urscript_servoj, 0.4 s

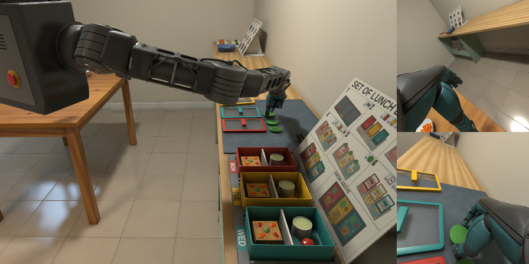R joints 53 63 -59 63 90 -42 -4, 639 -532 30, 3 18 -98, 100 -5 2, 27, tips 15 17 124, 15 75 125, 7 43 68, -10 41 61. L joints 63 112 -55 141 82 -58 39, 380 382 237, 0 0 -100, -100 0 0, 96, tips 15 12 123, 21 -106 124, 4 -106 125, -13 -107 122. Torso joints 320. Base. Camera -469 -824 495, 77 45 -44, 49 -87 -3
servoj([0.9252, 1.1030, -1.0356, 1.1012, 1.5710, -0.7347, -0.0613]) # right
rq_move(184) # right
set_thumb([0.015, 0.017, 0.124]) # right
set_index([0.015, 0.075, 0.125]) # right
set_middle([0.007, 0.043, 0.068]) # right
set_ring([-0.010, 0.041, 0.061]) # right
servoj([1.0982, 1.9478, -0.9514, 2.4601, 1.4258, -1.0166, 0.6784]) # left
rq_move(0) # left
set_thumb([0.015, 0.012, 0.123]) # left
set_index([0.021, -0.106, 0.124]) # left
set_middle([0.004, -0.106, 0.125]) # left
set_ring([-0.013, -0.107, 0.122]) # left
set_torso([0.320])
set_base([0.000, 0.000, 0.0000])

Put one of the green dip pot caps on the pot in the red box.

servoj([0.9355, 1.1120, -1.0313, 1.1160, 1.5642, -0.7498, -0.0489]) # right
rq_move(224) # right
set_thumb([0.016, 0.022, 0.124]) # right
set_index([0.016, 0.071, 0.124]) # right
set_middle([0.007, 0.043, 0.069]) # right
set_base([0.000, 0.000, -0.0001])
